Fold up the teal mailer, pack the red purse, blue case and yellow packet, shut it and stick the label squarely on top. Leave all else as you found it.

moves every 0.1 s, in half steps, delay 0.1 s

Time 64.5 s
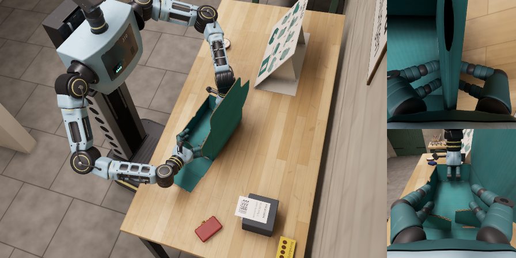C557 R467808433551521583585499448070t519457629i519543629m481543629r481457629e365786402 L499831480500600500554500584016t519510608i519478608m481478608r481510609e483760553

Lt500485486i500525479m500526479r500480477
Lt500487488i500520483m500521483r500481479
Lt500489491i500514489m500515488r500483483
Lt500491493r500485486
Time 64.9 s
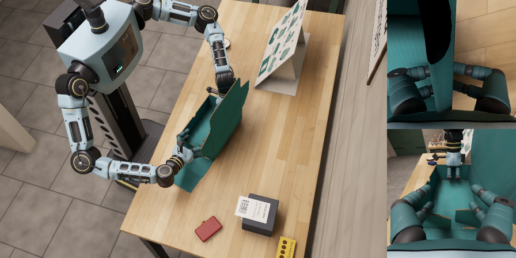C557 R468808433551521583585499448070t519457629i519543629m481544629r481457629e365786402 L499832480500600500554500584003t519505605i519486605m481486605r481505605e483760553

hold
Rm500505499
hold
Rr500499500 L496498494494500504500t500494495i500510492m500511491r500488488
Rm500504500 L496498494481500512500t500496498i500506496m500507495r500491492
Rr500500501 L496498494470500519500t500498499i500503498m500504497r500494495
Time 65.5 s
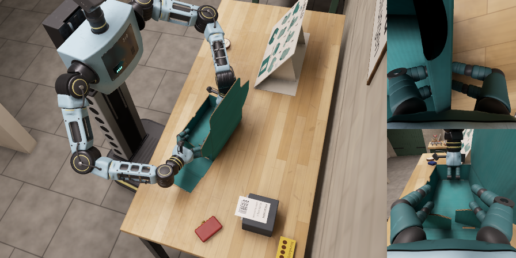C557 R468808433551521583585499448070t519457629i519543629m481544629r481457629e365786402 L499832480498600497554504584003t519505605i519486605m481486606r481505605e483760554

L496498494460502524500t500499500i500502499m500503498r500495496
L496498494460502524500i500501499m500502498r500496497
L496500494462500523500t500500501i500501499m500502498r500497498
L499502496468500520500i500501499m500501498r500496498
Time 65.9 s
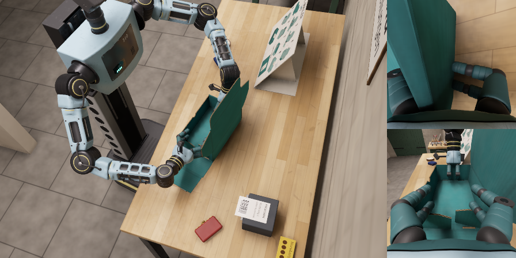C557 R467808432551521583585499448070t519457629i519543629m481544629r481457630e365786402 L498831479485596478552527581010t519509607i519484607m481484607r481509607e482763561

Rr500499500 L501512498473500516500i500501499m500501498
L502524501i500500499r500493496
Rm500503500r500498499 L502532501t500495497i500502498
L502536501t500497499i500502499m500502499r500496498
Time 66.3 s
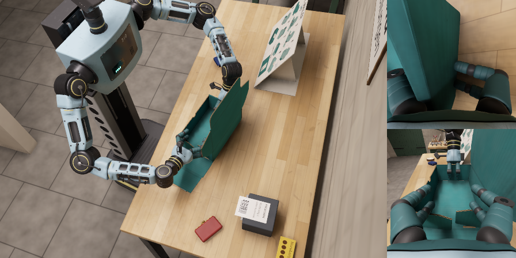C557 R467808432551521583585499448070t519457629i519543629m481545629r481459630e365786402 L498831478483595473552532579012t519511607i519482607m481482607r481511607e481764563

Rm500502500 Lt500499500i500501500m500501500r500499500
Rm500501500 Lt500502501i500498500m500498500r500503501
Rr500496499 Lt500503501i500497500m500497500r500503501
Rr500495500 Lt500503501
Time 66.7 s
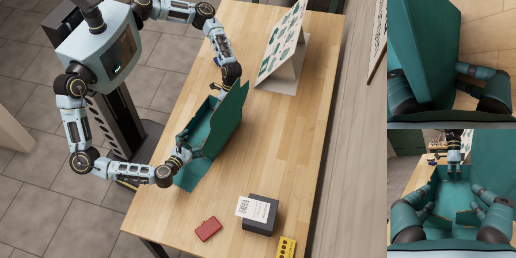C557 R467808432551521583585499448070t519457629i519543629m481545629r481459629e366786402 L498831478483594471552533579017t519513607i519481607m481480607r481514607e481764563

Rm500500501
Rr500495500 Lt500507501i500495501m500496501r500507501
Rr500495500 Lt500508501i500494502m500494502r500509501
Rm500501500 Lt500509501i500494502m500493503r500509501
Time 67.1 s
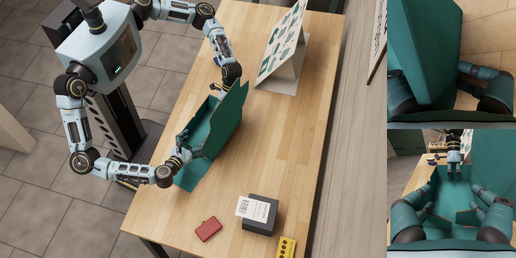C557 R467808432551521583585499448070t519457629i519543629m481543630r481457629e366786402 L498832477482594470551535578028t519521609i519477608m481477608r481520608e481765563

Rm500501500 Lt500503501i500495502m500494503r500504501
Rm500500499r500496500 Lt500500501i500496502r500500501
Lt500498500
Li500497501m500497501
